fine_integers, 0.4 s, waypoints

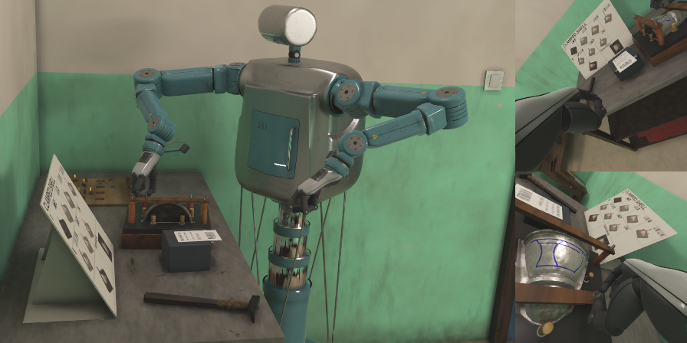R 505 -158 935, 0 1 -100, 96 27 0, 8, tips 17 30 107, 18 62 107, 6 44 68. L 379 359 988, 0 0 -100, -95 30 0, 0, tips 33 -78 95, 29 -110 121, 5 -40 64. Base. Camera 1661 1331 1535, -72 -65 -26, -68 73 6
50486,-15810,93490,-18907,-25035,-85,790,1747,3016,10671,1831,6189,10744,624,4423,6771,37926,35905,98797,-18570,25338,-32,0,3274,-7812,9465,2910,-11019,12091,520,-3987,6427,0,0,0

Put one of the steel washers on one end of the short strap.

50489,-15793,93488,-18903,-25034,-86,1045,1745,2811,10657,1815,6390,10778,626,4425,6744,37930,35913,98794,-18571,25337,-29,0,3273,-7811,9457,2912,-10999,12098,517,-3989,6417,-1,-1,0
